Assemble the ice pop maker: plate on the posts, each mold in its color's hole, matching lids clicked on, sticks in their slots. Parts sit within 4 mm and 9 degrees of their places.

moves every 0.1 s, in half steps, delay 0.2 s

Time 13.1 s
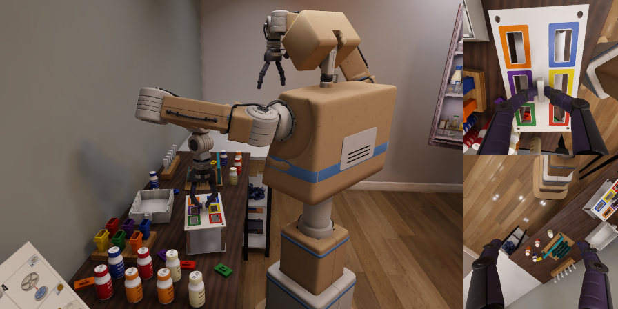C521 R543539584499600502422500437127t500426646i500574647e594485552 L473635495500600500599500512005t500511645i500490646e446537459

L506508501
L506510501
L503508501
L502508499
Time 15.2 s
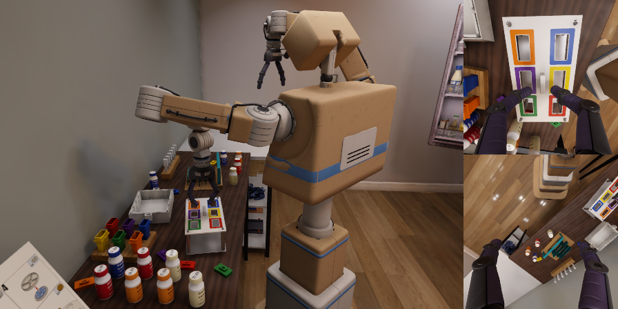C521 R543539584499600502422500437127t500426646i500574647e594485551 L471632495498600500599502516040t500529646i500473647e446536458

L429488488499460498500
L429492488498460501500
L427494489499462503500
L427496489501462502500e502502484
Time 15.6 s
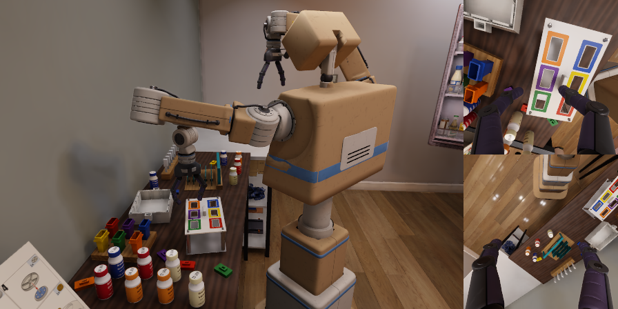C521 R542539584499600502422500437127t500426646i500574647e594485552 L458629494500600500591500540059t500538646i500463646e446536448

L427498489501460502500
L427496489501460502500
L429496488500460500500
L427498489498460501500
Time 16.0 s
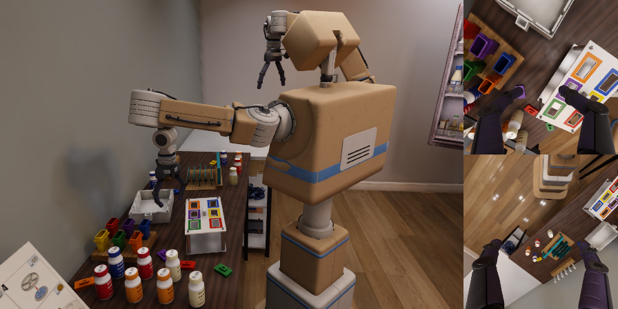C521 R543539584498600502422500437127t500426646i500574647e594485552 L442629491500600500576500565059t500538646i500462646e446536443

L428502490499462503500
L428504490501462502500
L429508488501460502500
L432514488499462503500
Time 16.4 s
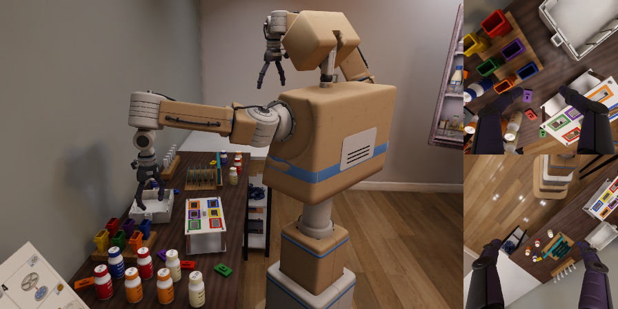C521 R542539584498600502422500437127t500426646i500574647e595485551 L426629489501600499554500584059t500538646i500462646e446538444

L437524489499462503500
L448534491501464504500
L467542494499468503500
L483544497501476502500
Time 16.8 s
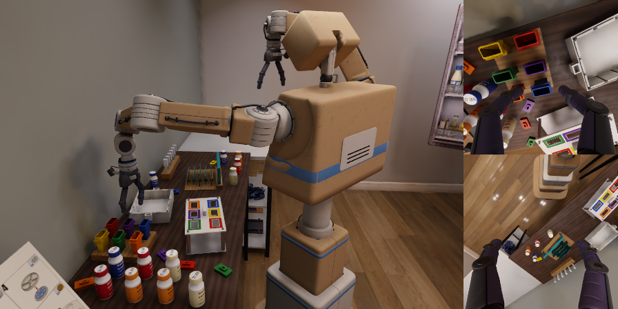C521 R542539584498600502422500437127t500426646i500574647e595485551 L410633486501600500528500596059t500538646i500462646e445541451

L496526498501488502500
hold
L504496499
hold
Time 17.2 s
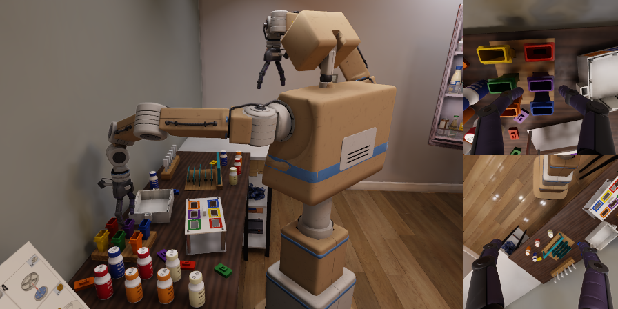C521 R542539585499600502422500437127t500426646i500574647e595485551 L405641485501600500511500599059t500538646i500462646e445547455

hold
hold
L506496501
L508496502
hold
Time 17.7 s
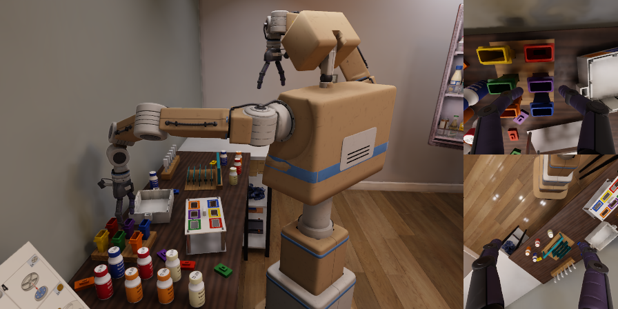C521 R542539584499600502422500437127t500426646i500574647e595485551 L405641486500600500511500599059t500538646i500462646e445547455

L504496499
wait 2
L503510498500498500500t500495500i500505500
L501522497
L501520497t500495500i500505500
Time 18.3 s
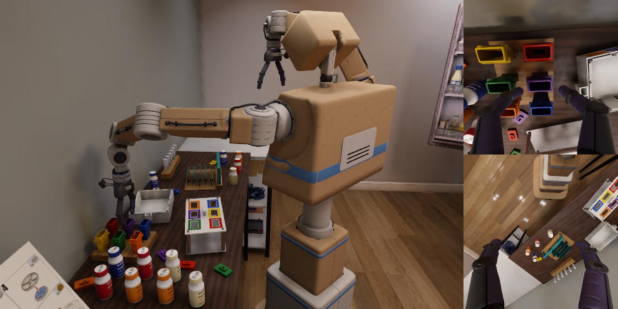C521 R542539584499600502422500437127t500426646i500574647e595485551 L405641486500600500511500599059t500538646i500462646e445547455

L503512498t500495500i500505500
L504504499t500496500i500505500
Lt500496500i500505500
Lt500499500i500501500
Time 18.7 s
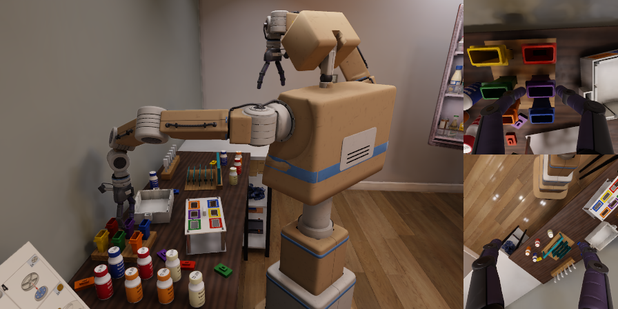C521 R542539584499600502422500437127t500426646i500574647e595485551 L405646486500600500510500600048t500532646i500468647e445550457

L504492499t500495499i500509498
L504466499t500494499i500510498
L506434498500498500500t500492498i500512497
L510406501500496500500t500491498i500512497
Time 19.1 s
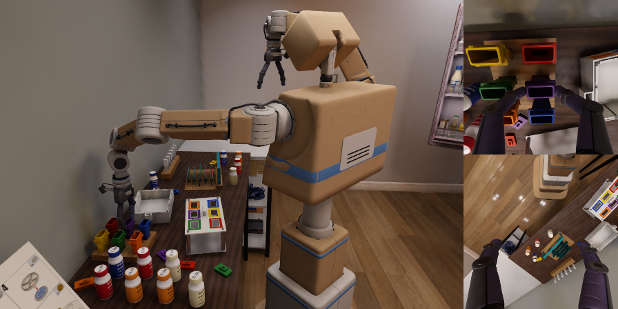C521 R543539584498600502422500437127t500426646i500574647e595485551 L405646486500600500510500600044t500530646i500470647e445550457

L519394499500492500500t500490498i500514497
L534390504500492500500t500490498i500515496
L552400506499492498500t500489498i500517496
L574418510497490499500t500488497i500518495e510454472
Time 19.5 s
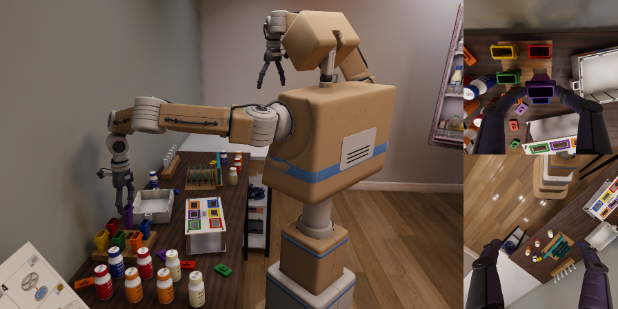C521 R542539584499600502422500437127t500426646i500574647e595485551 L406629486500600501507499600042t500529646i500471646e445541451

L593440512497490499500t500487497i500520495e513452472
L605466513499492498500t500486496i500521494e512464475
L612488516501492497500e506484484
L617502516501490497500e502496496
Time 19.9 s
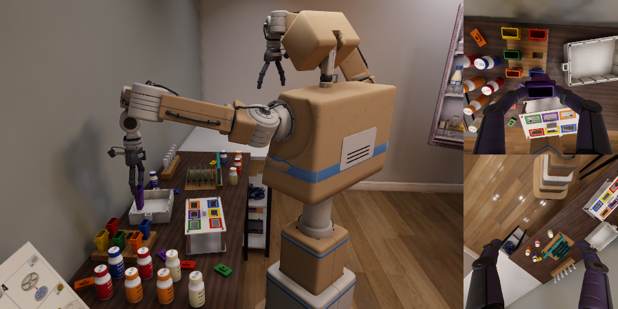C521 R542539584499600502422500437127t500426646i500574647e595485552 L420612488499600500500500600041t500529646i500471646e447531443

L614508515499490498500
L612516516499492498500
L605522516501492497500
L590528512499492496500
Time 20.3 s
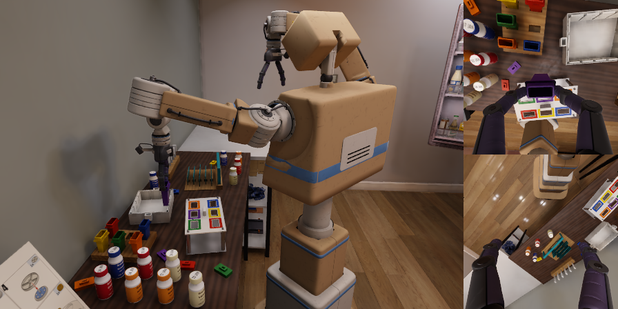C521 R543539584499600502422500437127t500426646i500574647e594485551 L443612491498600500494500600041t500529646i500471646e448528441

L570532508499494496500
L545536506501496497500
L527538504
L513524501
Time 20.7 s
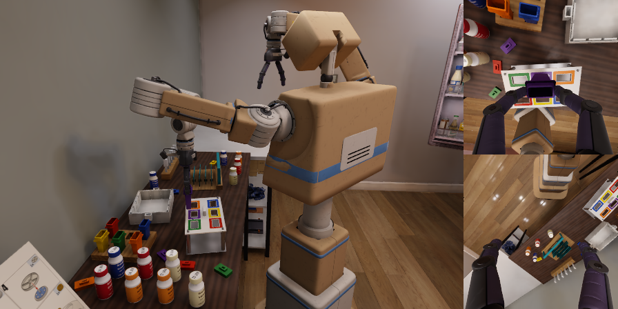C521 R543539584499600502422500437127t500426646i500574647e594486551 L460618494499600500489500599041t500529646i500471646e447530447

L506506498500498500500
hold
L504496499500500500500
L503498501
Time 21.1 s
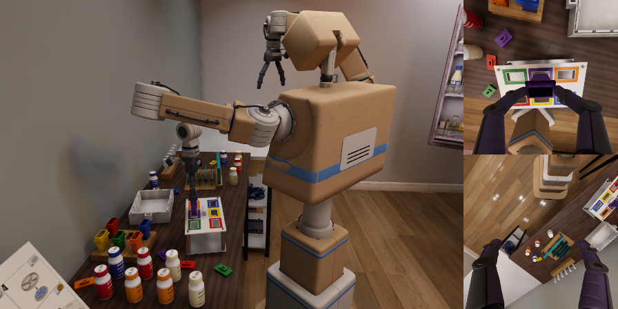C521 R542539584499600502422500437127t500426646i500574647e594485551 L463623495500600500488500599041t500529646i500471646e447532450

L501502502499500498500
L501510502
L503522501497500499500
L504536499e497512517
